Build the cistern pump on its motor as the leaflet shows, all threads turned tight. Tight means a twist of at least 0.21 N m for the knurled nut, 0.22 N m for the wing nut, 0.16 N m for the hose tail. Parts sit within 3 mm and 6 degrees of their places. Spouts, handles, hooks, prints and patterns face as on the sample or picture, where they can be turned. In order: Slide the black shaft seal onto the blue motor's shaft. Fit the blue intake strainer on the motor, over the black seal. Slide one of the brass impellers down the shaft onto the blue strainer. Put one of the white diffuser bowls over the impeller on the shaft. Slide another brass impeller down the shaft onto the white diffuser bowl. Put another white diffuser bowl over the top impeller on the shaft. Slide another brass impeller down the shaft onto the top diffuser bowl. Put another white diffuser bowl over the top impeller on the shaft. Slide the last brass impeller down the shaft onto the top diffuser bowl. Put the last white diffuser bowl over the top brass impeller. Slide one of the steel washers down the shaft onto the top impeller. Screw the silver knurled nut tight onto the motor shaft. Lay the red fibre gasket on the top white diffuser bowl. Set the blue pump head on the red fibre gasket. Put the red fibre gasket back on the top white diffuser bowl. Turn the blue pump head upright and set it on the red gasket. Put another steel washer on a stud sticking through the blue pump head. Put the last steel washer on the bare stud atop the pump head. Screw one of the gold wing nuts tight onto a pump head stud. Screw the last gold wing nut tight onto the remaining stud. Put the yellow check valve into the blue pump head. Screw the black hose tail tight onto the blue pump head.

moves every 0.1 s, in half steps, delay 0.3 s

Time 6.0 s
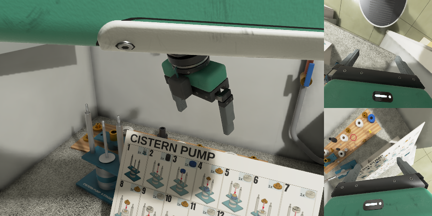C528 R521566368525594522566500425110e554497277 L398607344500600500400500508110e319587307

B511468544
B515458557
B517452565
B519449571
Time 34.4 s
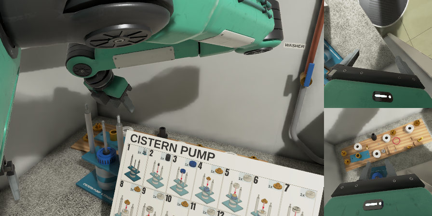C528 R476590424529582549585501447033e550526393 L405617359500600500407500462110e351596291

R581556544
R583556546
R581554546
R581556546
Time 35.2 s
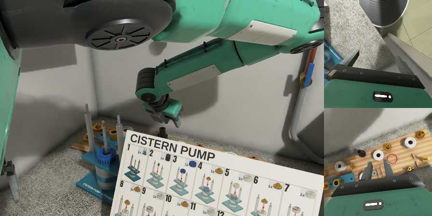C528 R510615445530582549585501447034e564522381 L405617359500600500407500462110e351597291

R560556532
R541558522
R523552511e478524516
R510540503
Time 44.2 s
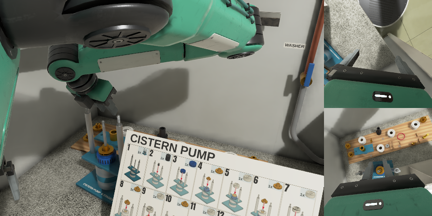C528 R465588419526582551588502452031e541530398 L404617359500600500407500462110e351597291

R591508543e562462453
R592530528502502499500
R593544519
R592554511
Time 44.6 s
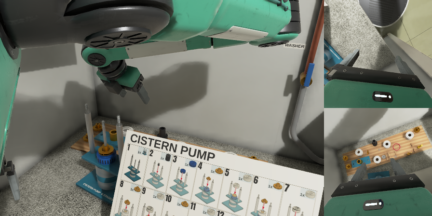C528 R483585431529582549585502448074e555522390 L405617359500600500407500462110e351596291

R592556509
R591556507
R591556507
R591556507
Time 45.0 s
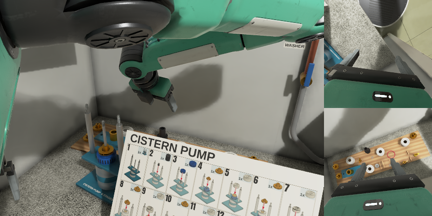C528 R502595436529582550585502447074e566517379 L405617359500600500407500462110e351596291

R589556508
R592556509
R589556508
R591556507
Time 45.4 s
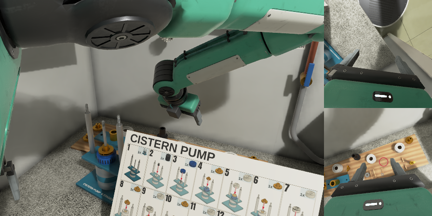C528 R522608438529582550585502447074e573514371 L405617359500600500407500462110e351596291

R589556508
R585556507
R576556506
R556556504
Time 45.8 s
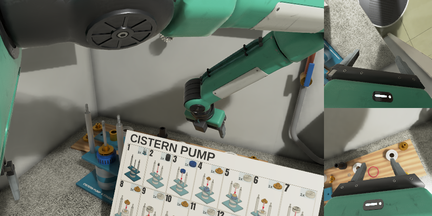C528 R544623441529582550585502447074e576513367 L405617359500600500407500462110e351596291

R536556500
R516546499e484524520
R506534498
R498514501
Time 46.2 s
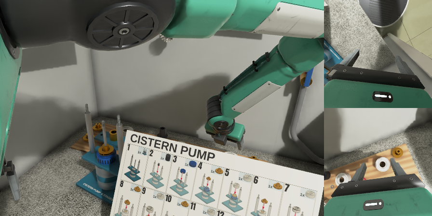C528 R556634442529582550585502447074e575515367 L405617359500600500407500462110e351596291

hold
hold
R502504493
R503516490499500498500
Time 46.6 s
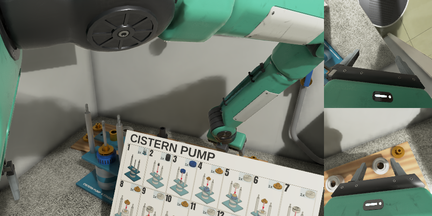C528 R557640443529582550585502447074e572520370 L404617359500600500407500462110e351597291

R504526492
R501530496
R499526496
R499516496
R497506499
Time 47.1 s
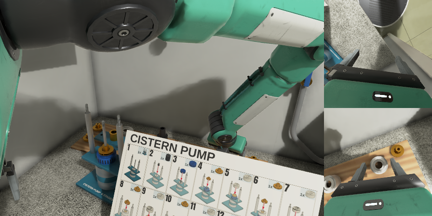C528 R558644442529582549585501447074e571522371 L405617359500600500407500462110e351597291

hold
hold
R499496498500500500460
R499496498500500500460
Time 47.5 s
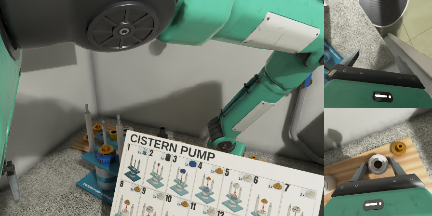C528 R558648442529582549585501447074e570525372 L405617359500600500407500462110e351597291

R499496498500500500460
R499496496500500500490
R499494496500502500490
R499484498500502500490
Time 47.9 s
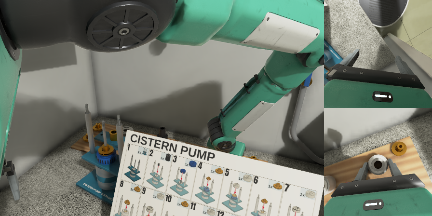C528 R558648442529582549585501447056e569525372 L405617359500600500407500462110e351597291

R499470498500500500500
R495452498
R488438496
R471434491
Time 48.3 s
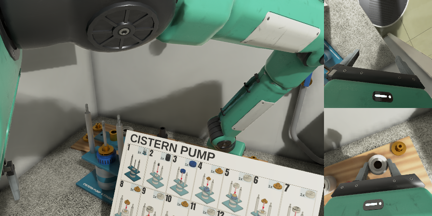C528 R558647442530582549584501446056e570524372 L405617359500600500407500462110e351597291

R452438485500498500500
R430444480
R416446476
R409446474500498500500
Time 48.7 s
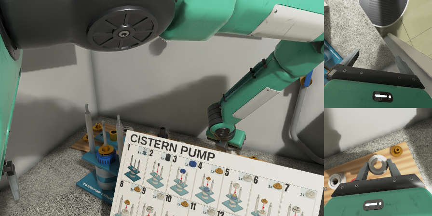C528 R555636441530582549585501447056e574517369 L405617359500600500407500462110e351597291

R409446474
R409444474502498499500
R408446472
R408446472500498500500
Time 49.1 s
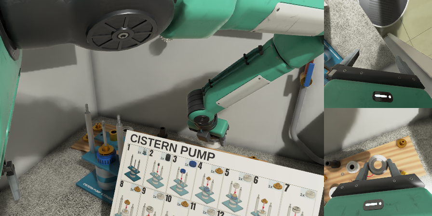C528 R539624436529582549585501448056e575514367 L404617359500600500407500462110e351597291

R406446473e480512528
R406446473500498500500e474510536
R406446473499496498500e469516540
R409446474
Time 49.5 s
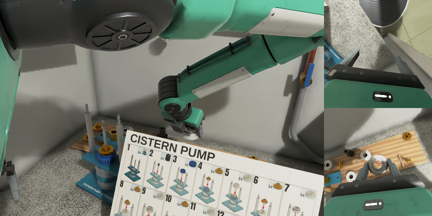C528 R520613431528582550586501449056e573515370 L405617359500600500407500462110e351597291

R408446472500498500500
R408446472
R406446473500498500500
R406446473
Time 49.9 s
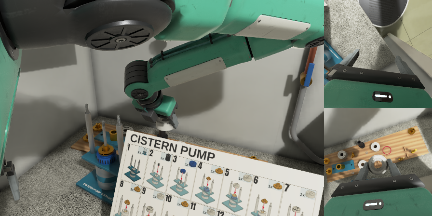C528 R500602425528582550587500451056e567519378 L404617359500600500407500462110e351597291

R408446472500498500500
R413450473
R422458476500498500500e428514550
R440478480
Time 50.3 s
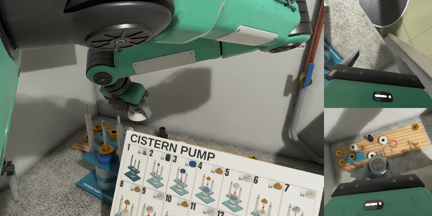C528 R481590420527582551588500452056e556524389 L405617359500600500407500462110e351597291

R457500485
R473524490
R485536493
R494532496
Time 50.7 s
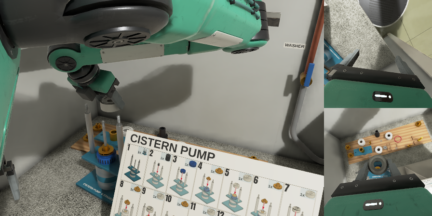C528 R465582415527582551588500453056e542528399 L404617359500600500407500462110e351596291

R497520497
R499508496
hold
hold
